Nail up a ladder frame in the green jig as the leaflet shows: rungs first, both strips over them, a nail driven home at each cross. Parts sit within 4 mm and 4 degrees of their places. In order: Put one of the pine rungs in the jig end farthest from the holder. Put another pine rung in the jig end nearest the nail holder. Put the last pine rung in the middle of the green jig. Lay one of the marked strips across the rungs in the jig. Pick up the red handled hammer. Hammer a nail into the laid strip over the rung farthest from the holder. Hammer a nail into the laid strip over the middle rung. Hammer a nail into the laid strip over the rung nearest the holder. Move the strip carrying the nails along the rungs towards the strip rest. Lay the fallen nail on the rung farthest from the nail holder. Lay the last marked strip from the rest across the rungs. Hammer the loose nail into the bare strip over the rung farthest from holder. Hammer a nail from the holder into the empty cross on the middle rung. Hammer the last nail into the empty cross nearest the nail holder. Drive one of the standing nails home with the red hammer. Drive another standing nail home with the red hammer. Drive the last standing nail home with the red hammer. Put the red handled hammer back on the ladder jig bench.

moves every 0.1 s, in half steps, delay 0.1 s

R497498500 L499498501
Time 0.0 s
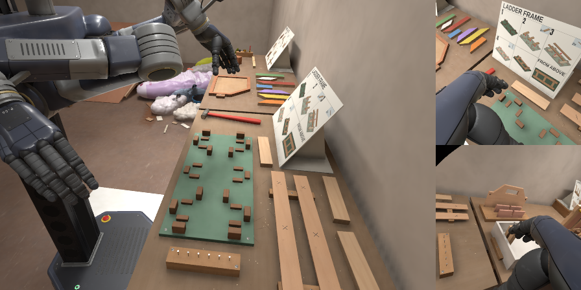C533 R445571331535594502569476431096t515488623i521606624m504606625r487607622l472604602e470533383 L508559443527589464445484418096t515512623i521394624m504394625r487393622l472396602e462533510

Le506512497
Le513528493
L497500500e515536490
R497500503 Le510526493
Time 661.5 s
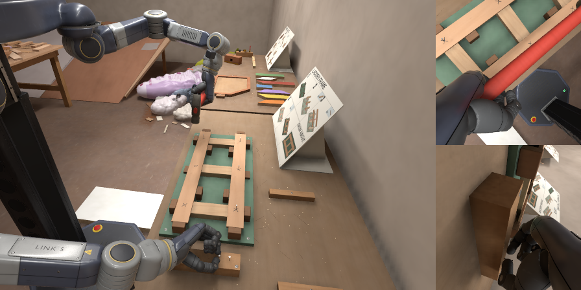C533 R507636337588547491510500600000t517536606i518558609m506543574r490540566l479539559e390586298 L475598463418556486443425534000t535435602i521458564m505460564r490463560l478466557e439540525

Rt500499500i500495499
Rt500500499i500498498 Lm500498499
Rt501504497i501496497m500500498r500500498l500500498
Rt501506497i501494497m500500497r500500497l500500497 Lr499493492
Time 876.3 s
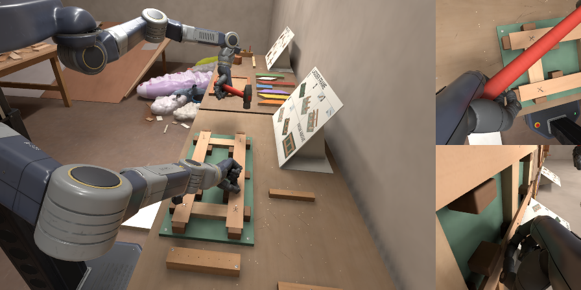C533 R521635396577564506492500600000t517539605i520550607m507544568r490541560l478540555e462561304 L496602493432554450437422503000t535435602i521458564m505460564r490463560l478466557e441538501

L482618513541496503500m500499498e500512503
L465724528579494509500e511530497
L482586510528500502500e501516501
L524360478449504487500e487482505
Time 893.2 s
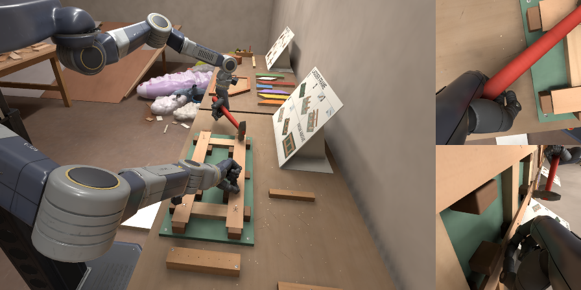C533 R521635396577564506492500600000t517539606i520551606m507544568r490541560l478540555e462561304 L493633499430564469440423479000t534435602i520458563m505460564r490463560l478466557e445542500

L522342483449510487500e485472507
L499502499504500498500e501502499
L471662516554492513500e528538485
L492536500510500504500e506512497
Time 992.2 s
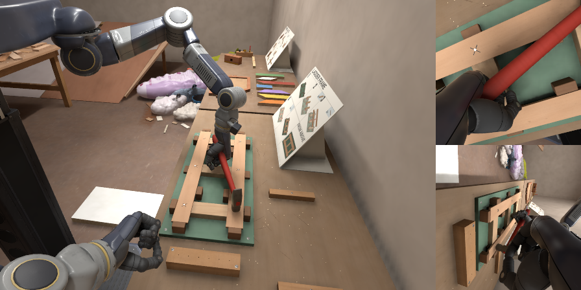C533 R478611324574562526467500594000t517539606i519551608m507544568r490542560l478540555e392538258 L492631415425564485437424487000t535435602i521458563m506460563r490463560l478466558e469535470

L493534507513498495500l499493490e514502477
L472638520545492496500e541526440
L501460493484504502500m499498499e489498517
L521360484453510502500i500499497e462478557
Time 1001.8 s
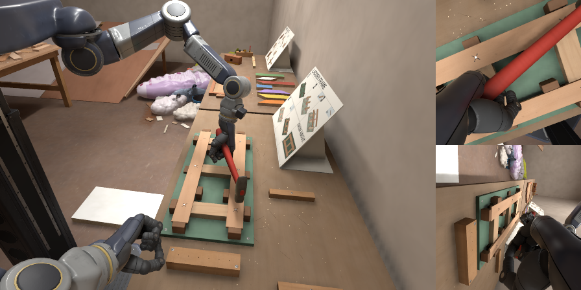C533 R479612324574562526467500594000t517539606i519551607m507544568r490542560l478540555e392538258 L496613412423558474439421507000t535435602i520457564m506459564r490463560l478466557e465529475

L499490499m499499498l499493491
Li501499496
hold
hold
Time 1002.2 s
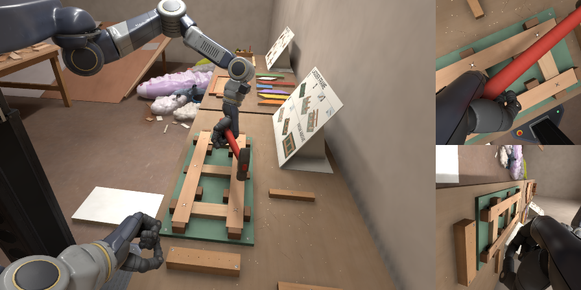C533 R478611324574562526467500594000t517539606i519551607m507544568r490542560l478540555e392538258 L496606411422555471440422515000t535435602i521458564m505459564r490463560l478466557e463528477

hold
L476628522542490493500e530514460
L461732538576484490500e562538409
L482572516521498495500i500499497l500493490e515514481
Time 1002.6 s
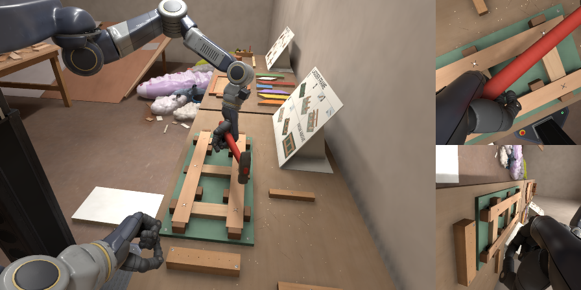C533 R478611324574562526467500594000t517539606i519551607m507544568r490542560l478540555e392538258 L495617413423560476438422502000t535435602i521458563m505460564r490463560l478466558e466529474

L522344483446512498500e449474576
L510424498476504496500e477480533
L475640523546490492500e544526431
L479596513528494499500e530520457
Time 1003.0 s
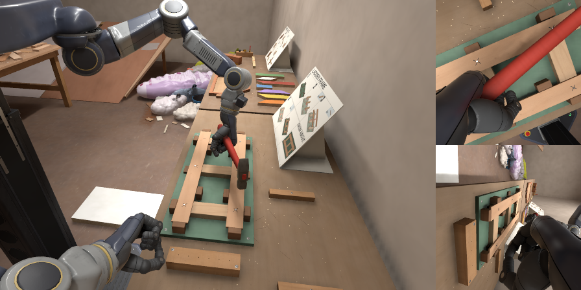C533 R478611324574562526467500594000t517539606i519551607m507544568r490542560l478540555e392537258 L495617414425561476436423503000t535435602i521459563m505460564r490463560l478466557e465528475

L522368480453510502500m501500498e460480559
L517388491466508501500i499498497e466478550
L481602517535494492500e533522451
L474626519540492496500e540528444
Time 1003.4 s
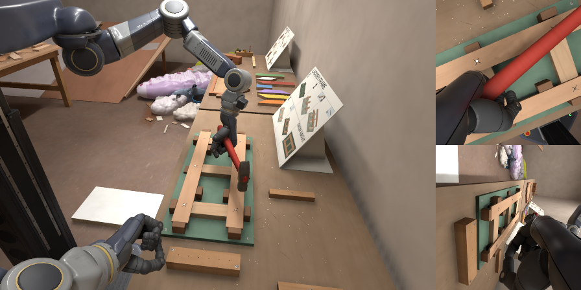C533 R479611324574562526467500594000t517539606i519551607m507544568r490542560l478540555e392538258 L495616413424560475437422504000t535435602i521458563m506460564r490463560l478466557e465528475

L512414487468508502500m500499498r500493492e473486540
L520364488456510502500
L490552510520496494500i501499496e518510473
L471644522548490496500i501499497e547530431
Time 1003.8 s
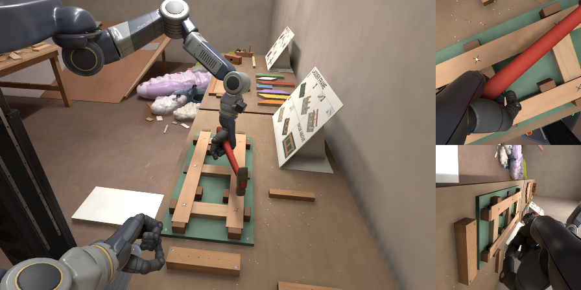C533 R479611324574562526467500594000t517539606i519551607m507544568r490542560l478540555e392538258 L495615413424560475437422505000t535435602i520458564m506460563r491463560l478466557e465528475

L503464494484504502500m499498499e489496517
L524348484449512501500r499493493e453474569
L499506504504500496500e504500493
L469654523551490496500e551534424
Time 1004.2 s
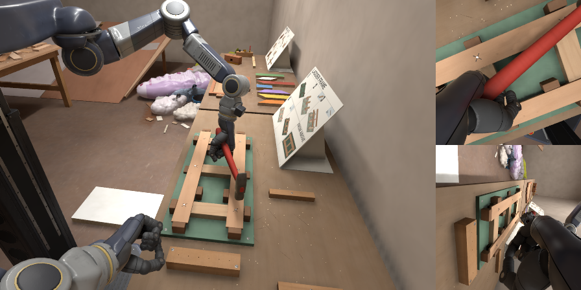C533 R479611324574562526467500594000t517539606i519551607m507544568r490542560l478540555e392538258 L495615413424560475437422505000t535435602i521458564m505460564r491463560l478466557e465528475

L494512500501500501500e504506496
L528340480446512501500e451472572
L504462501489502497500e489490514
L469654526552488495500e549534425
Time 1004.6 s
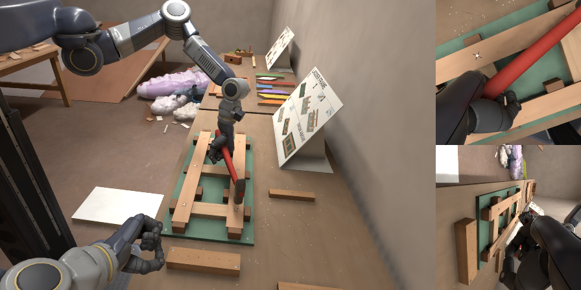C533 R479612324574562526467500594000t517539606i519551607m507544568r490542560l478540555e392538258 L495616413423560476438422505000t535435602i521458564m505459565r490463560l478466557e465528475

L485556507517498500500m501499498e518516478
L526344475446512501500r499493493e453474569
L513422495476504499500e477482533
L475638523547490495500e545528430
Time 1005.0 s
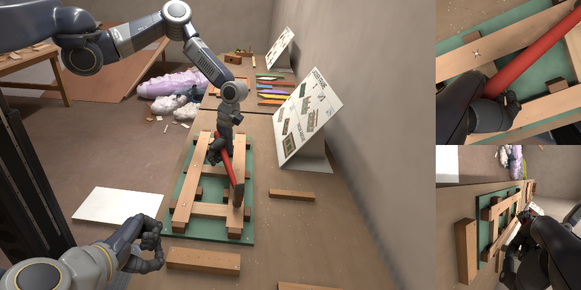C533 R479612324574562526467500594000t517539606i519551607m507544568r490542560l478540555e392538258 L495617413423559476438421503000t535435602i521457564m506459564r490463560l478466557e465528474

L476596513528496499500e530524460
L521370478453512500500e459478560
L517388491465508499500e464478552
L481602517535492495500m499500498e533520448
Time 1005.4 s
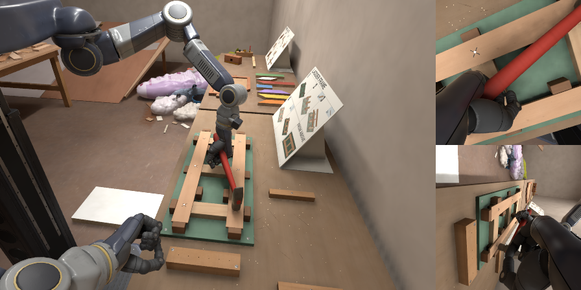C533 R479612324574562526467500594000t517539606i519551607m507544568r490542560l478540555e392538258 L494620414423560477438421502000t535435602i521457564m506459564r490463560l478466557e466529473

L474626519540492499500
L514412486469508501500e473486540
L521364487456510500500r499493493e458472562
L490554510520496494500e519510471
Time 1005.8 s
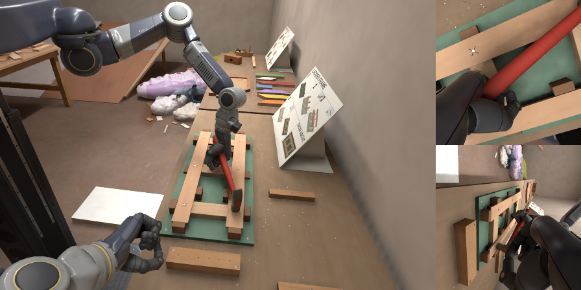C533 R479612324574562526467500594000t517539606i519551607m507544568r490542560l478540555e392538258 L493622414423560479438421499000t535435602i521457565m505460564r490463560l478466557e467529472

L467666526555488497500e553540421
L490536504510500498500e511508483
L518386487463508501500e463472556
L524330481445512503500i499499497m501499498e452476570
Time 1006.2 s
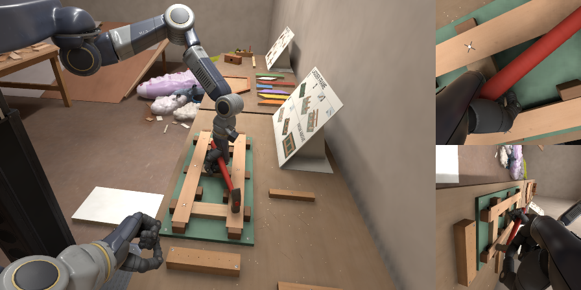C533 R478611324574562526467500594000t517539606i519551607m507544568r490542560l478540555e392538258 L492632416426565483436424490000t535436602i521458564m505460564r490464560l478466558e469531468

L517364485452510501500e464498555
L506436497475506501500l499493490
L500486500492502500500m500498499
L501498499i500499496
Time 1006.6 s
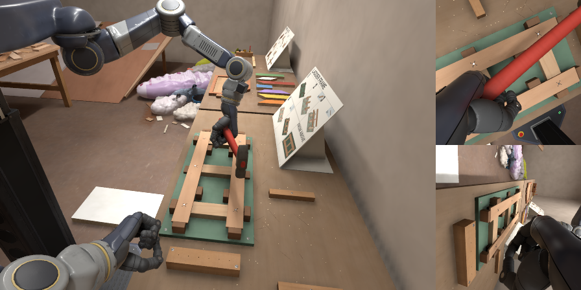C533 R478611324574562526467500594000t517539606i519551607m507544568r490542560l478540555e392538258 L495606412422556471438423516000t535435602i520458564m506460564r490463560l478466557e462528479

hold
Li501499496
hold
Rt500500503i500502504m500499503 Lm500499498
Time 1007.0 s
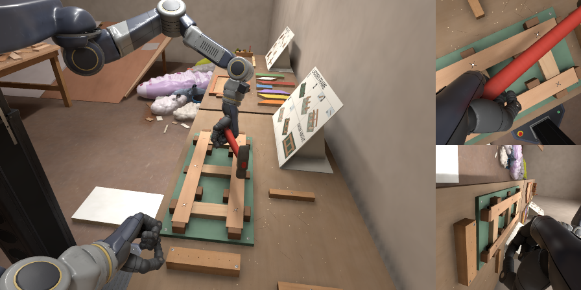C533 R478611324574562526467500594000t517539606i519551607m507544568r490542560l478540555e392538258 L496606412422556471439422516000t535435602i520458564m506460564r490463560l478466557e463528478

Rt501489512i498516515m499500519r500500501
Rt499469518i499536518m498515542r500500502l501500502
Rt497459514i503544511m498546550r500498503l501499502 Ll500493490
Rt498466505i505531502m500553534r500499504l501499503
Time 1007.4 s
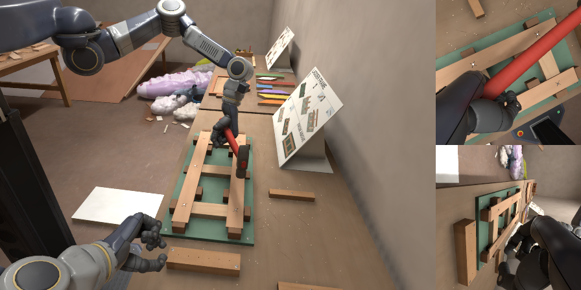C533 R478611324574562526467500594016t518526619i517570623m505544591r490542561l478540555e392538258 L496606412422556471439422516000t535435602i521458564m506460564r490463560l478466557e463528478

Rt500481500i505515499m502539513r500499503
Rt500490499i503506499m502520501r500500502l500500502
Rt499494499i501505499m501512500
Rr500500501l500500501
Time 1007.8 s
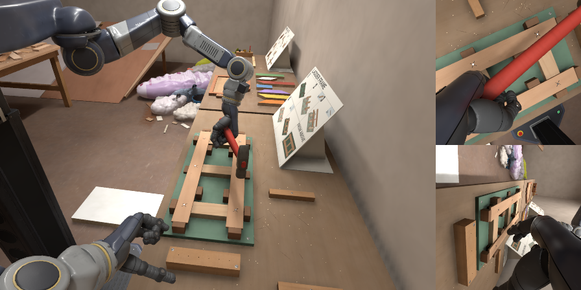C533 R478611324574562526467500594095t516491624i523603625m506599626r490540565l479539558e392538258 L496606412422556471439422516000t535435602i521458564m506460564r490463560l478466557e463528478

Rt500511501i500491501m500489500 L500496497494504494500
Rt500516501i500488501m500489500 L505496491493508487500
Rt500514501m500489500 L510494484488514480500
Rt500511500i500496498m500488500 L512492478487520476500
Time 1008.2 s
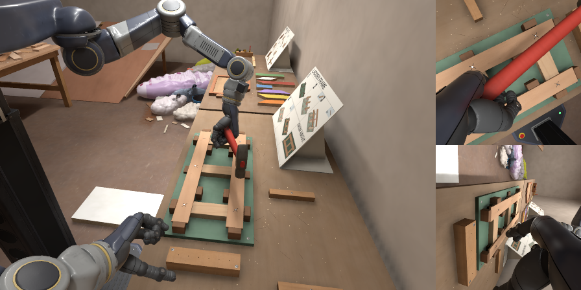C533 R478611324574562526467500594081t515499625i523595627m506595626r490540566l479539559e392538258 L497606411423558473437425519000t535435602i521458564m506460564r490463560l478466557e463528478

Rt500512500i501494499m500488500 L514492477487524473500i500499496
Rt500511500i501491500m500488500 L515492476487524471500
Rt500503500i500489500m500495500 L516492477487522471500e499506504
Rt500502500i500495500m500496500 L515490478485522472500r500493492e499506504
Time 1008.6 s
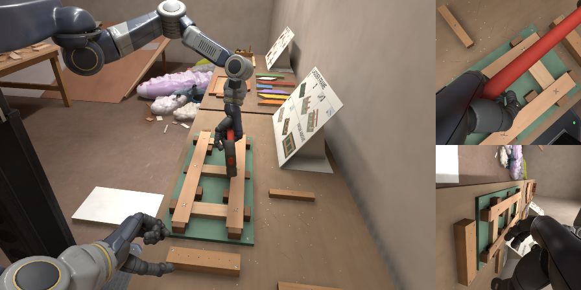C533 R478611324574562526467500594055t515514625i524586626m506581626r490540566l479539559e392538258 L500605406431569481429439536000t535435602i521458564m506460564r490463560l478466557e463530478

Rt500502500i500496500 L515490478485522472500e499512507
Rt500501499i500499499m500498499 L514492477484522473500i499499496e500520508
Rt500507499i500496499m500496499r500500498l500501499 L514492477484524473500r499493492e500522508
Rt500502500i500499500m500499500r500501500l501500500 L514492477485524472500e499522510
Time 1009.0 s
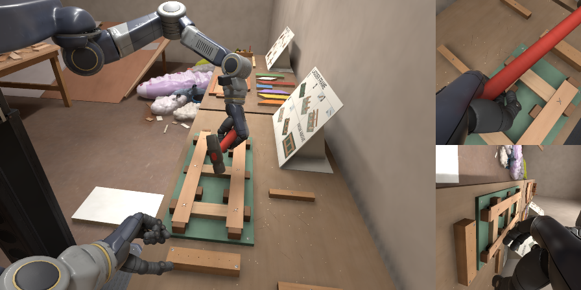C533 R478611324574562526467500594047t515516624i524579625m506577625r490540566l479539559e392538258 L504604401443581486427458553000t535435602i521458564m506460564r491463560l478466557e463531479

Rt500499500i500499500m500501500r500500501l500500501 L515492478487522473500e499524510
Rr500500501 L514492480485522475500i500499496e500526508
Rt500498500m500501500 L514494480485522475500e500528508
L514492477485522475500i501499496m499498498e500532508
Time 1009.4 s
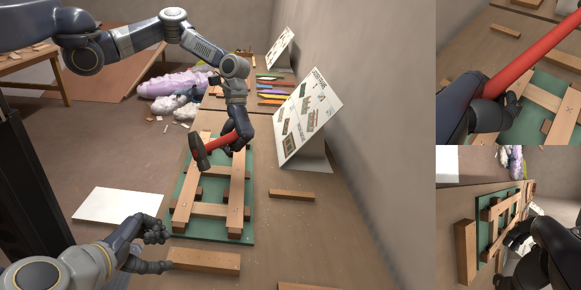C533 R478611324574562526467500594045t515517624i524577625m506577625r490540566l478539560e392538258 L509604396458590488432477569000t535435602i520458564m506460564r490463560l478466557e464535480

L512492478485522475500e502534507
L514492480485524475500e503532503
L514494480485524475500
L512494478487522476500m500498498
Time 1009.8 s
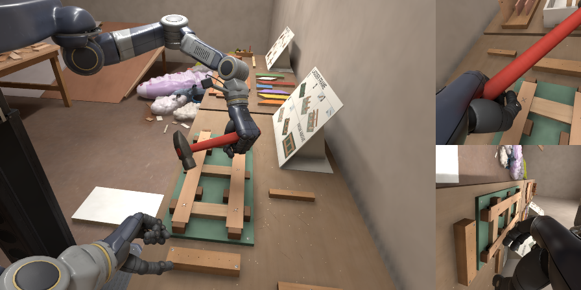C533 R478611324574562526467500594046t515516624i524577625m506577625r490540566l478539560e392538258 L513603391475596486443497582000t535435602i521458564m505460564r490463560l478466557e464540480

L514494480487522476500
L514492480485522478500m501498497
L514492480485522478500
L511494480487524476500
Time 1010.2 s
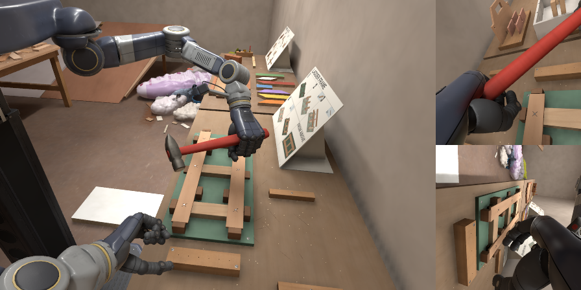C533 R478611324574562526467500594046t515516624i524577625m506577625r490540566l478539560e392538258 L517602386491598481459514590000t535435602i521458564m505460564r490463560l478466557e465548481

Re494514497 L508496486490518482500
Re483532495 L503496494494508494500
Re479550496
Re477552498
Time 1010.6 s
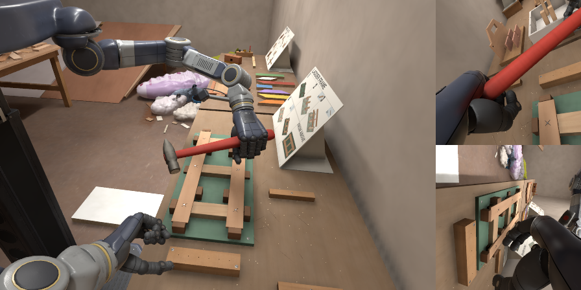C533 R478611324574562526467500594046t515516624i524577625m506577625r490540566l478539560e390541258 L520602382502597475474525593000t535435602i521458564m506460564r490463560l478466557e465555480

Re477556501 Le503504497
Re477562503
Re478564506 Li500498497
Re482564510 Lm500498498
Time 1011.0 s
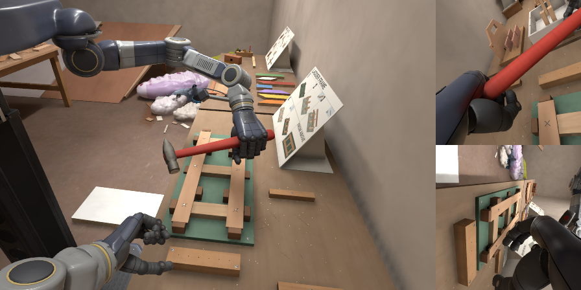C533 R478611324574562526467500594046t515516624i524577625m506577625r490540566l478539560e384554258 L520602382502597475474525593000t535435602i521458564m506460564r490463560l478466557e465555480

Re486568514
Re488572519
Re489574523
Re492574528
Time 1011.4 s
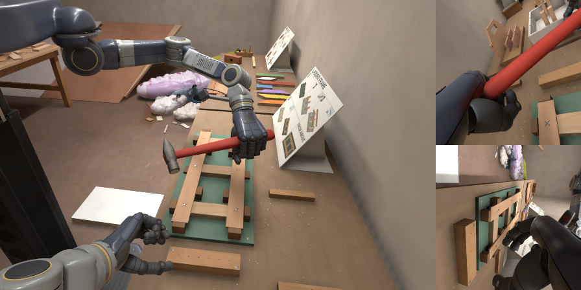C533 R478611324574562526467500594046t515516624i524577625m506577625r490540566l478539560e380569261 L520602382502597475474525593000t535435602i521458564m506460564r490463560l478466557e465555480

R499496504e498570531 L497496500497502503500
R499482516500502508500e514530511 L504496493494508494500
R499464530500504517500e535480484 L510494484491518483500
R500446544499506524500e556446468 L514494483488522478500i500498496
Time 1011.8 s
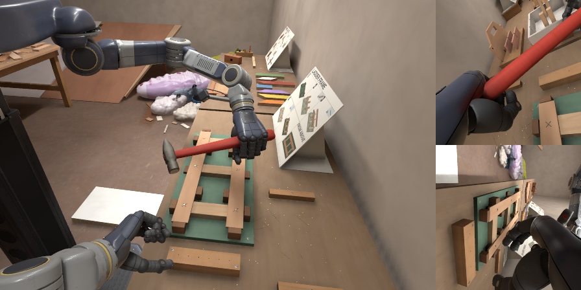C533 R478610325573563526468499595046t515516624i524577625m506577625r490540566l478539560e379582267 L520602381504596474478527594000t535435602i521458564m506460564r490463560l478466557e465556479

R500434555501508531500 L515496481488524478500
R500428561502508532500 L515496481488524478500
R500428561502508532500 L512494481488522478500
R500428561501510534500 L512494481488522478500
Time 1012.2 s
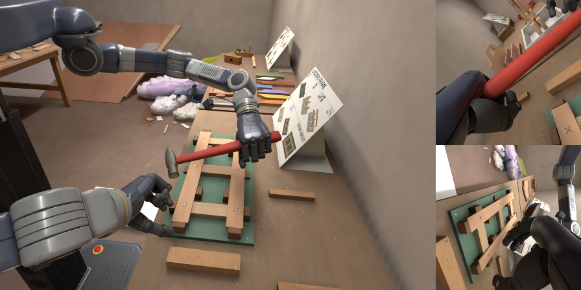C533 R478597336559578522474492596046t515516624i524577625m506577625r490540566l478539560e394567260 L525601376517592464501536593000t535435602i520458564m506460564r490463560l478466557e466566475

R501430562501510534500 L511496483490522482500l500493491e508522472
R505442573502508530500 L508496488491516486500
R508458585503506525500 L505496491494510492500
R509482589502504516500 L501496496497506497500
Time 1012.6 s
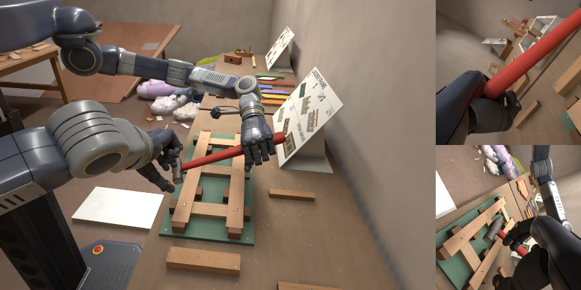C533 R479583350539590520483486597046t515516624i524577625m506577625r490540566l478539560e413548260 L528601372527585454522541588000t535435602i520458564m506460564r490463560l478466557e467572470

R510506587502502507500
R509516569
R507514545
R501508523 Ll500493490
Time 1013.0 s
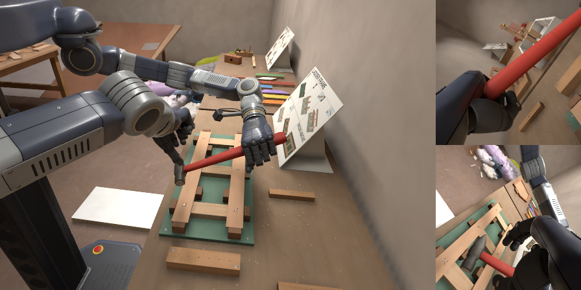C533 R481582369531593520486484598046t515516624i524577625m506577625r490540566l478539560e431540268 L529600371528583452526542587000t535435602i520458564m506460564r490463560l478466557e467573469

hold
hold
hold
R503518506499502499500
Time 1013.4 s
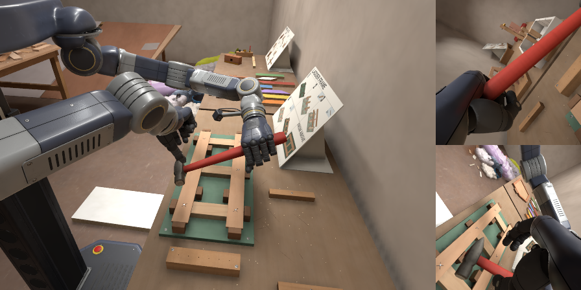C533 R482583371532593520486483598046t515516624i524577625m506577625r490540566l478539560e433539269 L529600371528583452526542587000t535435602i520458564m506460564r490463560l478466557e467573469

R510536512497502497500
R512542514498500496500e520522511
R510540515498500496500e520524511 Lm499499497
R510538512497502497500
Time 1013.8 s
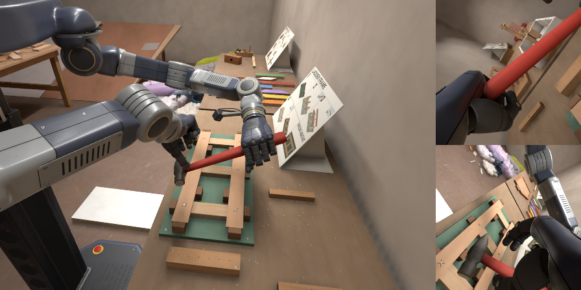C533 R484590373533592519486485598046t515516624i524577625m506577625r490540566l478539560e436541271 L529600371528583452526542587000t535435602i520458564m506460564r490463560l478466557e467573469

R509534508
R509528505 Lm500498498
R506524506
R502514504
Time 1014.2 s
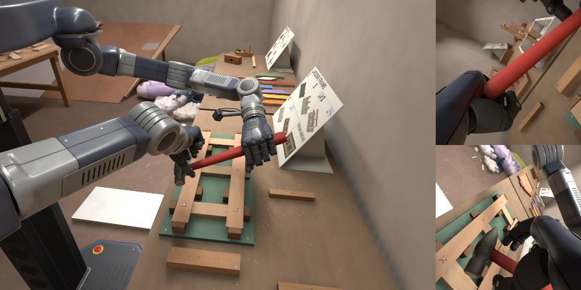C533 R487598375534592518487486598046t515516624i524577625m506577625r490540566l478539560e439544273 L529600371528583452526542587000t535435602i520458564m505460564r490463560l478466557e467573469

hold
Lm501498498
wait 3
Rt500505500i500496500m500495500 Li501497496
Ll499494490
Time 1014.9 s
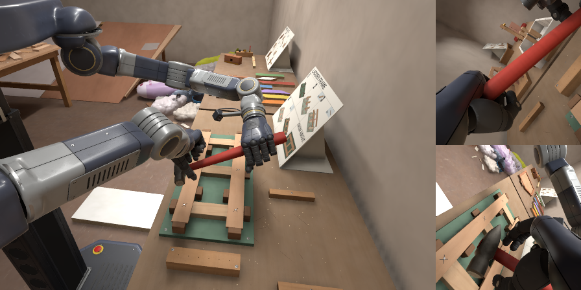C533 R487600376534592518487486598046t515516624i524577625m506577625r490540566l478539560e440545274 L529600371528583452526542587000t535435602i520458564m506460564r490463560l478466557e467573469

Rt500505500i500496500m500495500 Lm500498498
Rt500504500i500496500m500495500
Rt500503500i500496500m500495500 Ll500493490
Rt500503500i500496500m500495500
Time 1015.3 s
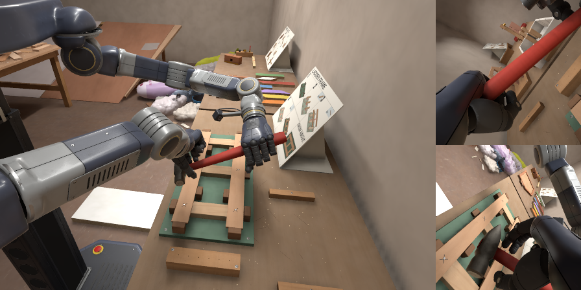C533 R487600376534592518487486598034t515522624i524572625m506571625r490540566l478539560e440545274 L529600371528583452526542587000t535435602i521458564m506460564r490463560l477466557e467573469

Rt500504500i500496500m500495500
Rt500504500i500496500m500495500
Rt500504500i500496500m500495500 Lm499498498
Rt500504500i500496500m500495500 Li500497496
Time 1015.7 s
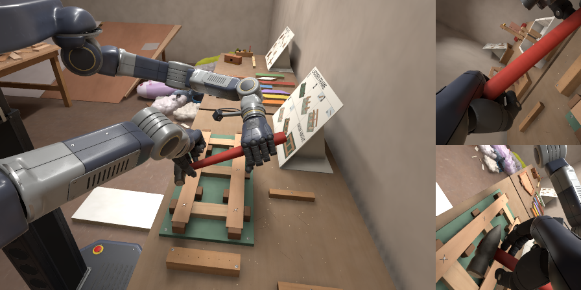C533 R487600376534592518487486598024t515526624i524567625m506564625r490540566l478539560e440545274 L529600371528583452526542587000t535435602i521458564m506460564r490463560l478466557e467573469

Rt500504500i500496500m500501500
Rt500504500i500496500m500501500
Rt500504500i500496500
Rt500501500i500501500m500499500 Lm500498497
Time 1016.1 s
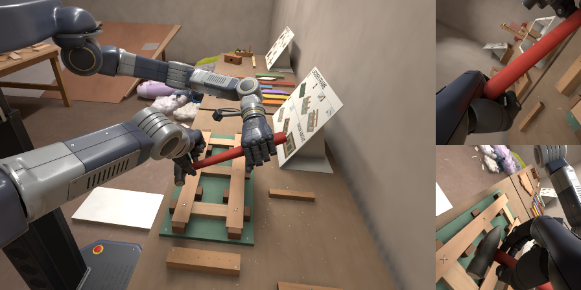C533 R487600376534592518487486598017t515530624i524562625m506563626r490540566l478539560e440545274 L529600371528583452526542587000t535435602i521458564m505460564r490463560l478466557e467573469

Rt500505498i499498499m500496498r500500499l501500499 Lm501498497
Rt501511496i499495498m500494497r500500497l501500497
Rt501513496i499493498m500493497
Rr500500497l501500497 Li500498496r500493491
R499498501r500500497l501501497 Lm500498498
Rm499494498r500500497
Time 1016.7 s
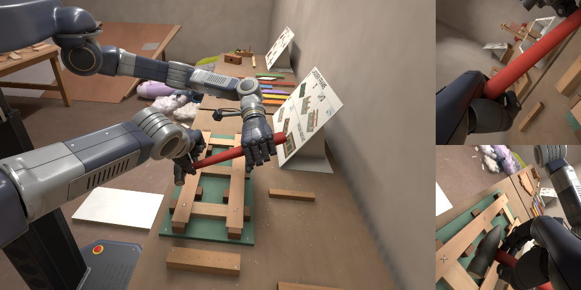C533 R487600376534592518487486598014t516533624i524561625m507562625r490540563l479539556e440545274 L529600371528583452525542587000t535435602i521458564m506460564r490463560l478466557e467573469

Rr500500497l500500498 Lr499493492l500493490
Rr500500497l500500498
hold
Lt500501502i500502504m500500501r500499499l500497498
Rr500501498l500501499 Lt499512511i500506524m500502510r500501503l500498499
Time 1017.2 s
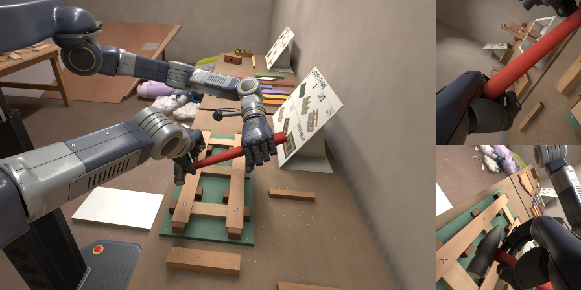C533 R487600376534592518487486598014t516533624i524561625m506562625r490540558l479540553e440545274 L529600371528583452526542587000t535435602i521458564m506460564r490463560l478466557e467573469

Lt493538523i501488552m499490540r499500526l501501511
Lt487560520i502450556m499459556r497472555l499491536
Rr499501499l500501499 Lt487558508i502436535m498436544r498437554l496458548
R497496500 Lt486540498i500450506m499446519r498437530l492431529
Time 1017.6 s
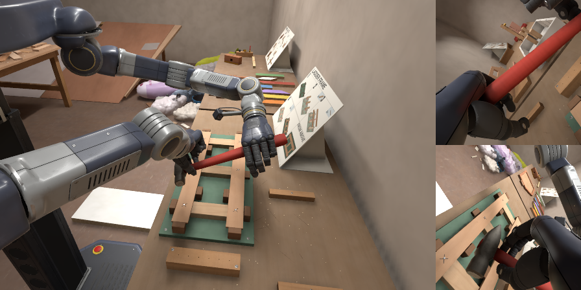C533 R488600376534592518487486598014t516532624i524561625m506562625r490541557l479541552e440545274 L529600371527584452525542587036t526484627i522429625m504436617r489452607l478463587e467572469

Lt491519496m500473502l496443504
Rt500512496r500502499 Li499492498m500490499r500484498l500476494
Lr500491498l501492496
L493488507
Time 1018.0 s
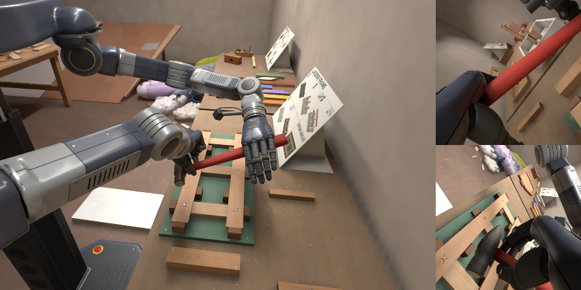C533 R487600376534592518487486598014t516532624i524561625m506562625r490543556l478542551e440545274 L528600371526584452525542587096t515512623i521395624m504395625r488397622l472400604e467572469

L486466520
L481446532
L477434536e491464536
L474430539
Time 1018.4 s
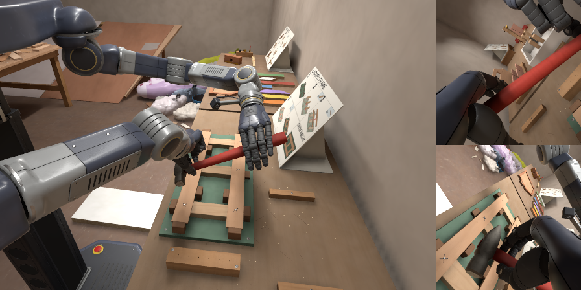C533 R488600376534592518487486598014t516532624i524561625m506562625r490543556l478542551e440545274 L526592376527584452525542587096t515512623i521395624m504394625r487393621l472396602e466570473

L474428542
L470442552499494501500
L462466569496484504500e449494562
L457488583492476506500e424510574
